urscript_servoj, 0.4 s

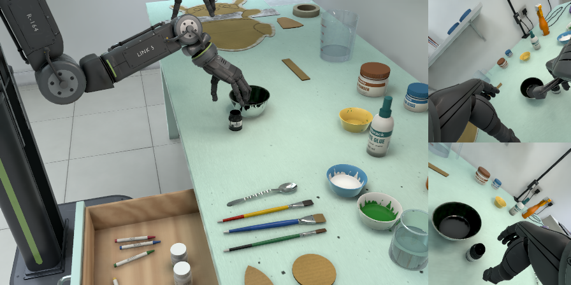R joints 5 8 -15 102 -14 -75 40, 497 -196 216, 0 0 -100, 92 -39 0, 59, tips 13 4 105, 18 75 106, 3 75 105, -10 77 102, -23 76 91. L joints 105 8 -123 115 53 -70 121, 446 -26 376, 0 0 -100, -100 0 0, 81, tips 13 10 103, 18 -89 104, 3 -90 105, -11 -90 102, -24 -88 86. Torso joints 828. Camera 286 -1110 749, 15 80 -58, 98 -21 -4
servoj([0.0790, 0.1394, -0.2552, 1.7790, -0.2516, -1.3152, 0.6920]) # right
rq_move(70) # right
set_thumb([0.013, 0.004, 0.105]) # right
set_index([0.018, 0.075, 0.106]) # right
set_middle([0.003, 0.075, 0.105]) # right
set_ring([-0.010, 0.077, 0.102]) # right
set_little([-0.023, 0.076, 0.091]) # right
servoj([1.8345, 0.1379, -2.1508, 2.0138, 0.9195, -1.2254, 2.1086]) # left
rq_move(0) # left
set_thumb([0.013, 0.010, 0.103]) # left
set_index([0.018, -0.089, 0.104]) # left
set_middle([0.003, -0.090, 0.105]) # left
set_ring([-0.011, -0.090, 0.102]) # left
set_little([-0.024, -0.088, 0.086]) # left
set_torso([0.828])

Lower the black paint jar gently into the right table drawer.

servoj([0.1298, 0.0991, -0.2772, 1.6577, -0.2943, -1.2576, 0.7358]) # right
rq_move(67) # right
set_thumb([0.013, 0.003, 0.105]) # right
set_little([-0.023, 0.077, 0.091]) # right
servoj([1.8350, 0.1382, -2.1501, 2.0149, 0.9201, -1.2256, 2.1087]) # left
